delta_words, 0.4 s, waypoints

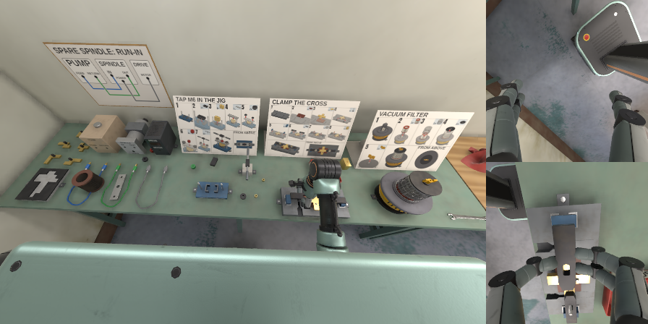R 254 672 252, 0 100 0, 6 0 100, 21, tips 0 -21 129, 12 17 131, -12 17 130. L -328 777 -2, 0 100 0, 75 0 -67, 126, tips 0 75 145, 12 -74 147, -12 -74 147. Base. Camera 1609, 0 84 54, 100 0 0

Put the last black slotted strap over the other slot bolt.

R left 5 up 1 away 1 tipaway 0 close 14t500509495i500491495m500492497 L right 0 B500501500
